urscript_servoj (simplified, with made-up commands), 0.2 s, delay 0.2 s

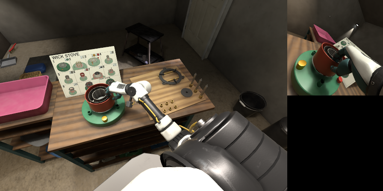R joints 6 16 102 52 -52 -36, 531 -196 169, 39 28 -88, 74 47 48, 14, tips 15 32 124, 24 61 125, 7 62 125, -10 41 61, -21 39 55. Torso joints 459. Base. Head -39 52. Camera 50 -51 775, 48 -39 -79, -62 -78 0
servoj([0.1128, 0.2718, 1.7847, 0.9112, -0.9094, -0.6306])
rq_move(217)
set_thumb([0.015, 0.032, 0.124])
set_index([0.024, 0.061, 0.125])
set_middle([0.007, 0.062, 0.125])
set_ring([-0.010, 0.041, 0.061])
set_little([-0.021, 0.039, 0.055])
set_torso([0.459])
set_base([0.000, 0.000, 0.0000])
set_head([-0.6736, 0.9011])

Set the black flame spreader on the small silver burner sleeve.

servoj([0.1129, 0.3208, 1.8542, 0.8874, -0.9451, -0.5297])
rq_move(188)
set_thumb([0.015, 0.027, 0.124])
set_index([0.024, 0.067, 0.126])
set_middle([0.007, 0.067, 0.125])
set_ring([-0.010, 0.041, 0.064])
set_little([-0.021, 0.039, 0.058])
set_head([-0.6726, 0.9012])
